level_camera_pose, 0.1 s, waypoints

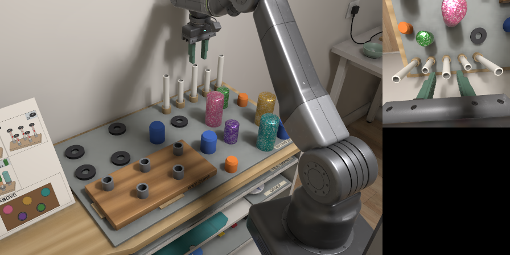R 45 645 1215, 0 100 0, -78 0 -63, 41. Base. Camera 839, 2 62 79, 100 -3 0
R511661554500600500422500437041 B500500500

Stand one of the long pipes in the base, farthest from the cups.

R510664557500600501422500437041
